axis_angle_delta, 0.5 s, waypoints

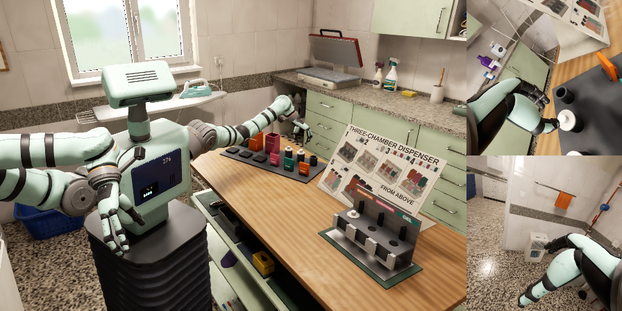R 349 -260 339, 43 20 -88, 59 -80 11, 81, tips 13 -10 103, 18 89 104, 3 90 105. L 140 820 117, 1 0 -100, -92 -38 -1, 30, tips 13 -18 104, 18 -61 105, 3 -61 105. Base. Camera 853 -536 760, -59 69 -43, 77 64 -3

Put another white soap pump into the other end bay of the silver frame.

right position: 0.0 0.0 0.0
left position: -0.1 0.0 -4.6; rotation: 0.46 0.44 0.77 0.8; gripper: 3.0; thumb: 0.0 0.0 0.0; middle: 0.0 0.1 0.0
base: 0.0 0.0 0.0
